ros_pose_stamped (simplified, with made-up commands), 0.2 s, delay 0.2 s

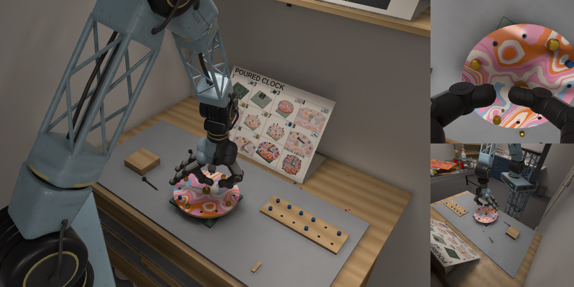R 523 284 976, 0 0 -100, -82 57 1, 13, tips 0 -19 157, 30 124 157, 0 17 160, -30 125 157. Camera 164 -516 1778, 32 74 -59, 92 -39 2
pose: {position: {x: 0.5225, y: 0.2844, z: 0.9759}, orientation: {x: 0.463, y: -0.886, z: -0.003, w: 0.001}}
gripper: {position: 0.0130}
thumb: {thumb_x: 0.0000, thumb_y: -0.0193, thumb_z: 0.1575}
index: {index_x: 0.0303, index_y: 0.1244, index_z: 0.1568}
middle: {middle_x: 0.0000, middle_y: 0.0171, middle_z: 0.1601}
ring: {ring_x: -0.0303, ring_y: 0.1248, ring_z: 0.1569}

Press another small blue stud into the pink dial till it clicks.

pose: {position: {x: 0.6118, y: 0.2430, z: 0.9756}, orientation: {x: 0.235, y: -0.972, z: -0.001, w: 0.000}}
thumb: {thumb_x: 0.0000, thumb_y: -0.0190, thumb_z: 0.1576}
index: {index_x: 0.0303, index_y: 0.1240, index_z: 0.1573}
middle: {middle_x: 0.0000, middle_y: 0.0166, middle_z: 0.1600}
ring: {ring_x: -0.0303, ring_y: 0.1249, ring_z: 0.1572}
